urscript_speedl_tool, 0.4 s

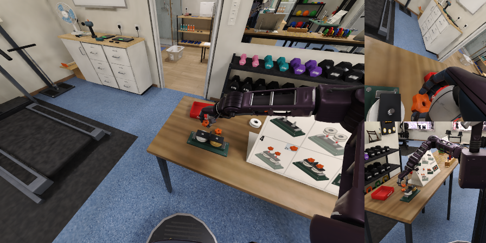R 110 423 390, 0 100 0, -49 0 87, 28, tips 13 18 104, 20 58 105, 5 59 105, -8 36 47, -19 35 43. Base. Camera 526, 0 73 69, 100 0 0

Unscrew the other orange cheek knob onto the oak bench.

speedl(in_tool([-0.077, 0.063, 0.122, 0.00, 0.01, 0.28]), a=5)
rq_move(214)
set_thumb([0.000, 0.000, 0.000])
set_index([0.000, 0.000, 0.000])
set_middle([0.000, 0.000, 0.000])
set_ring([0.000, 0.000, 0.000])
set_little([0.000, 0.000, 0.000])
set_base([0.000, 0.000, 0.000])
